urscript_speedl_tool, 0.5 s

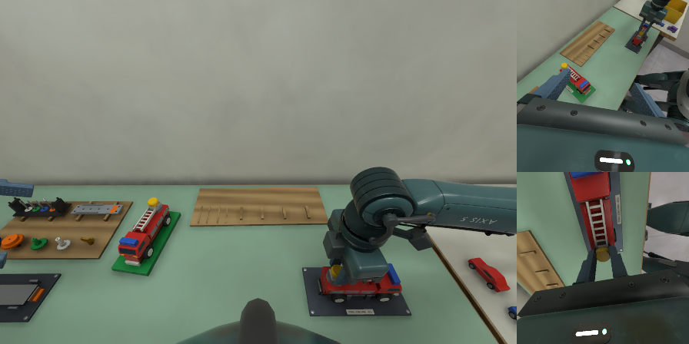R 157 410 192, -1 100 1, 6 1 -100, 25. L -335 232 175, 73 57 38, 43 6 -90, 110. Base. Head 0 40. Camera 510, 0 64 77, 100 0 0

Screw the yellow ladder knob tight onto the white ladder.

speedl(in_tool([0.000, 0.001, 0.000, 0.00, 0.00, -0.01]), a=5) # right
rq_move(163) # right
speedl(in_tool([0.000, 0.000, 0.000, 0.00, 0.00, 0.00]), a=5) # left
rq_move(0) # left
set_base([0.000, 0.000, 0.000])
set_head([0.00, 0.00])
